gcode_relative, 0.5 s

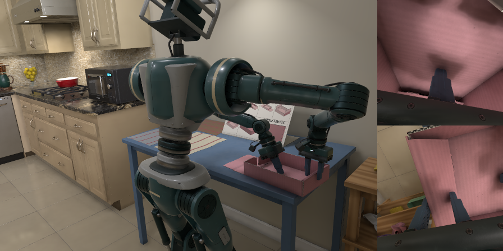R 366 -347 850, 0 3 -100, 7 100 3, 36. L 374 -204 818, -4 -48 -88, 100 -8 0, 0. Base. Camera -673 -778 1374, 65 70 -28, 72 -69 -7

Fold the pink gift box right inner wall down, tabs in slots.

T1 G91 G1 X-0.5 Y-4.7 Z-13.7 A-1.7 B0.3 C-0.1 S17.8
